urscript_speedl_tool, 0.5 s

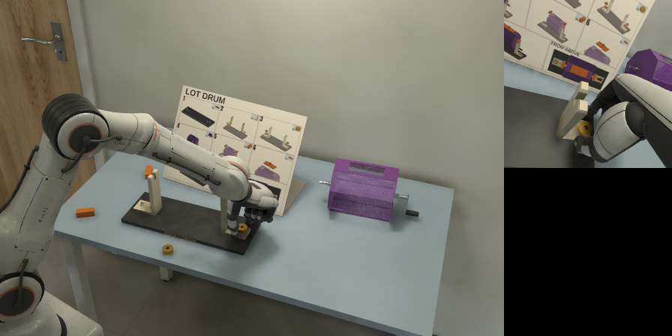R -15 1070 1237, -15 99 5, 63 5 78, 22, tips 21 36 177, 21 97 179, 9 62 100, -14 59 89, -31 56 81. Base. Camera 1116, 1 58 82, 100 -1 0

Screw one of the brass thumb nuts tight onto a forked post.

speedl(in_tool([0.000, 0.000, 0.002, 0.13, -0.07, -0.93]), a=5)
rq_move(215)
set_thumb([0.000, 0.000, 0.000])
set_index([0.000, 0.000, 0.000])
set_middle([0.001, -0.002, 0.007])
set_ring([0.000, -0.003, 0.004])
set_little([0.001, 0.000, 0.005])
set_base([0.000, 0.000, 0.000])
